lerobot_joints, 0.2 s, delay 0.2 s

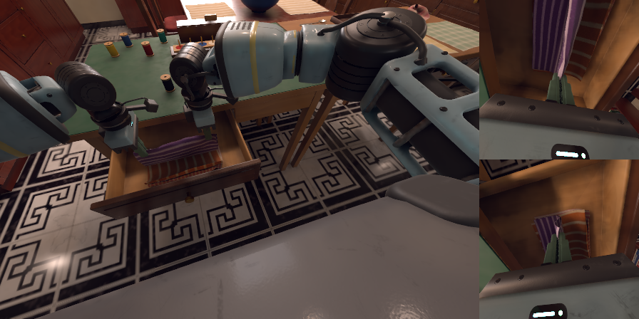R joints 132 11 -104 76 -81 79 -26, 581 -25 755, 0 1 -100, -100 0 0, 2. L joints 125 34 -92 91 88 -87 -32, 574 172 753, 0 1 -100, -100 -1 0, 2. Torso joints 253. Base. Camera 227 -21 1139, 52 -16 -84, -30 -96 0
{"right_j1.pos": 132.1, "right_j2.pos": 10.6, "right_j3.pos": -103.6, "right_j4.pos": 76.1, "right_j5.pos": -81.2, "right_j6.pos": 79.0, "right_j7.pos": -26.3, "right_grip.pos": 2, "left_j1.pos": 124.6, "left_j2.pos": 33.8, "left_j3.pos": -92.3, "left_j4.pos": 91.0, "left_j5.pos": 88.3, "left_j6.pos": -87.0, "left_j7.pos": -32.2, "left_grip.pos": 2, "t1.pos": 253.0, "forward.pos": 0.0, "left.pos": 0.0, "turn_left.pos": 0.0}

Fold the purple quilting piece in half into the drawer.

{"right_j1.pos": 131.1, "right_j2.pos": 12.3, "right_j3.pos": -104.8, "right_j4.pos": 82.3, "right_j5.pos": -83.3, "right_j6.pos": 76.7, "right_j7.pos": -21.6, "right_grip.pos": 1, "left_j1.pos": 123.5, "left_j2.pos": 36.2, "left_j3.pos": -94.4, "left_j4.pos": 96.8, "left_j5.pos": 87.2, "left_j6.pos": -84.2, "left_j7.pos": -28.7, "left_grip.pos": 0, "t1.pos": 252.2, "forward.pos": 0.0, "left.pos": -0.1, "turn_left.pos": 0.0}
